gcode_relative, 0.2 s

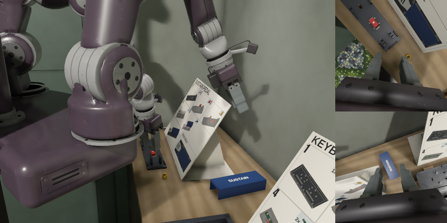R 461 -245 296, 32 -34 -88, -71 -71 1, 40. L 384 27 113, 26 7 -96, 5 -100 -6, 42. Base. Camera -217 -582 522, 71 63 -32, 67 -74 1

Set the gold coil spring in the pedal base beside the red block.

T1 G91 G1 X8.2 Y-38.4 Z16.3 A-0.1 B-0.2 C-0.6 S40.1
T2 G91 G1 X9.1 Y-39.6 Z-17.5 A-1.4 B-4.1 C3.4 S41.7
